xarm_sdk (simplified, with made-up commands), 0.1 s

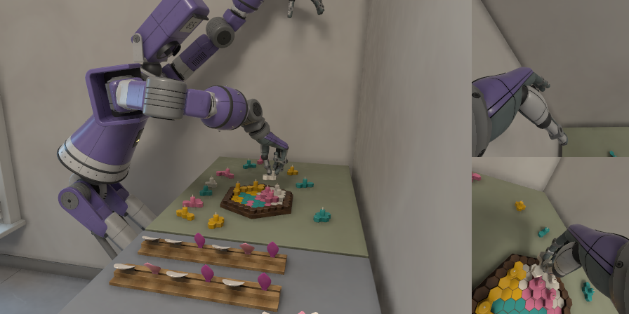R 532 -152 894, 0 -1 -100, 84 54 0, 7, tips 15 36 125, 25 58 126, 6 58 126, -11 42 59. L 634 135 1398, 22 -21 -95, -96 -22 -17, 96, tips 15 12 123, 21 -106 124, 4 -106 125, -13 -107 122. Base. Camera 507 -1272 1251, -8 96 -27, 100 9 1
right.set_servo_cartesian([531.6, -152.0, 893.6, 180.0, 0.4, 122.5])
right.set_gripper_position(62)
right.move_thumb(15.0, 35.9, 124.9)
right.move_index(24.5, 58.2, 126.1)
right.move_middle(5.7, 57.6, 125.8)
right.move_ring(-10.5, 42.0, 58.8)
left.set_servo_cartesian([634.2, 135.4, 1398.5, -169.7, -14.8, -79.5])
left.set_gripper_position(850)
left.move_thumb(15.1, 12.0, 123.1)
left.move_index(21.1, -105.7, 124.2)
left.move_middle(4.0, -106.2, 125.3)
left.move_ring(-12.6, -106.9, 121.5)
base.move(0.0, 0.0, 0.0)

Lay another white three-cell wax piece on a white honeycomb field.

right.set_servo_cartesian([516.6, -152.3, 887.6, 180.0, 0.4, 135.5])
right.set_gripper_position(0)
right.move_thumb(15.8, 43.0, 123.1)
right.move_index(23.5, 53.9, 124.8)
right.move_middle(5.6, 54.7, 124.7)
right.move_ring(-10.6, 42.0, 58.7)
left.set_servo_cartesian([633.9, 135.8, 1399.3, -169.6, -14.8, -79.5])
